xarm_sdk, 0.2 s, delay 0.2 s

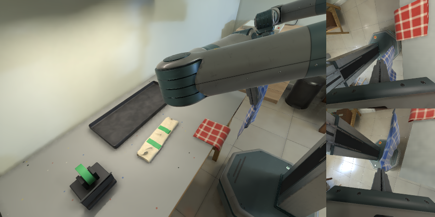R 278 -126 941, -40 16 -90, 92 7 -40, 2. L 279 120 941, -40 -11 -91, 92 -5 -40, 2. Base. Camera 259 740 1378, 47 -57 -67, -79 -61 -5
right.set_servo_cartesian([278.2, -126.0, 941.3, -156.2, -10.2, 90.0])
right.set_gripper_position(13)
left.set_servo_cartesian([279.4, 120.1, 940.7, -156.4, 6.8, 90.0])
left.set_gripper_position(13)
base.move(0.0, 0.0, 0.0)

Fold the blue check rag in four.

right.set_servo_cartesian([278.2, -125.9, 941.4, -156.1, -10.3, 90.0])
right.set_gripper_position(0)
left.set_servo_cartesian([279.4, 120.0, 940.9, -156.3, 6.8, 90.0])
left.set_gripper_position(0)
base.move(0.0, 0.2, 0.0)
